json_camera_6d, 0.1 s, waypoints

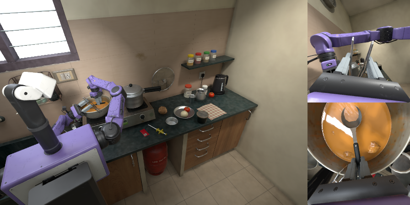R -472 4 1282, 7 84 54, 42 -52 75, 14. L -481 6 1087, 79 -60 12, 59 69 -42, 49. Base. Camera 974, -5 -83 -55
{"right": {"position": [-0.472, 0.004, 1.282], "rotation": [-0.906, -0.175, 0.385, 0.417, -0.518, 0.747], "gripper": 0.014}, "left": {"position": [-0.481, 0.006, 1.087], "rotation": [-0.169, -0.405, -0.899, 0.588, 0.690, -0.422], "gripper": 0.049}, "base": [0.000, 0.000, 0.000]}

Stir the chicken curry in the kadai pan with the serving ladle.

{"right": {"position": [-0.463, -0.004, 1.288], "rotation": [-0.841, -0.239, 0.485, 0.536, -0.490, 0.688], "gripper": 0.000}, "left": {"position": [-0.480, 0.007, 1.087], "rotation": [-0.166, -0.400, -0.902, 0.581, 0.699, -0.417], "gripper": 0.039}, "base": [0.000, 0.000, 0.000]}
